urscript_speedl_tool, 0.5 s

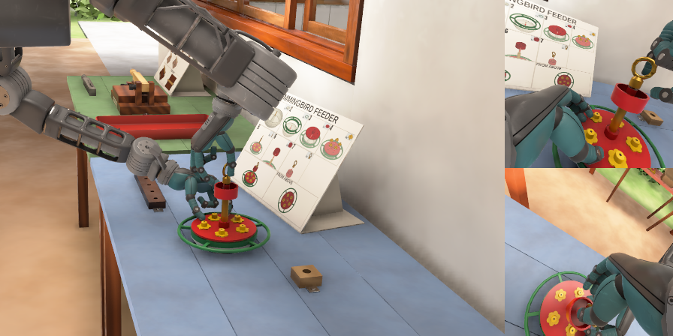R -43 468 1319, 33 94 8, -91 34 -23, 31, tips 15 24 124, 24 70 125, 6 70 125, -10 40 66. L -53 584 1380, 45 63 -64, -86 10 -51, 52, tips 16 -13 125, 24 -80 125, 6 -80 125, -10 -40 66. Base. Camera 640, 2 32 95, 100 -6 0

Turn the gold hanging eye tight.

speedl(in_tool([-0.022, 0.032, -0.011, 0.00, 0.00, 0.00]), a=5) # right
rq_move(171) # right
set_thumb([0.000, 0.000, 0.000]) # right
set_index([0.000, 0.000, 0.000]) # right
set_middle([0.000, 0.000, 0.000]) # right
set_ring([0.000, 0.000, 0.000]) # right
speedl(in_tool([0.000, 0.000, 0.000, 0.00, 0.00, 0.00]), a=5) # left
rq_move(110) # left
set_thumb([0.000, 0.000, 0.000]) # left
set_index([0.000, 0.000, 0.000]) # left
set_middle([0.000, 0.000, 0.000]) # left
set_ring([0.000, 0.000, 0.000]) # left
set_base([0.000, 0.000, 0.000])
